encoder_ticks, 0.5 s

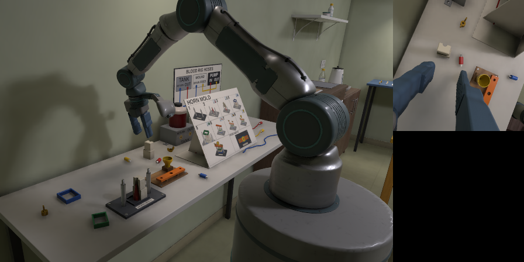R joints -10 50 79 -22 53 -86, 690 40 139, 4 -30 -95, -94 -34 6, 44. Torso joints 251. Base. Camera -284 595 542, 73 -60 -33, -62 -78 5
1931,2619,2948,1793,2653,1066,44,251,0,0,2048

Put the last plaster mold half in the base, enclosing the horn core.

1930,2681,2909,1661,2612,1166,44,251,0,0,2048
